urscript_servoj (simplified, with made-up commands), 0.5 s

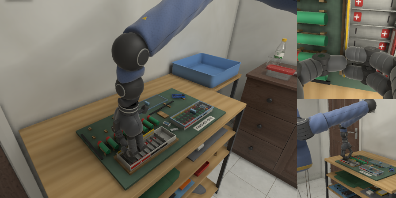R joints 108 15 -119 113 -63 -2 8, 681 27 45, 16 -1 -99, -99 4 -16, 0, tips 0 -11 159, 15 7 160, -15 7 160. Torso joints 638. Base. Camera 288 308 520, 61 -61 -50, -70 -71 1
servoj([1.8880, 0.2567, -2.0709, 1.9801, -1.1016, -0.0384, 0.1417])
rq_move(255)
set_thumb([0.000, -0.011, 0.159])
set_index([0.015, 0.007, 0.160])
set_middle([-0.015, 0.007, 0.160])
set_torso([0.638])
set_base([0.000, 0.000, 0.0000])

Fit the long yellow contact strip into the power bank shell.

servoj([1.8714, 0.2692, -2.0582, 1.9221, -1.1015, 0.0768, 0.0842])
set_thumb([0.000, -0.003, 0.154])
set_index([0.015, 0.000, 0.156])
set_middle([-0.015, 0.001, 0.157])
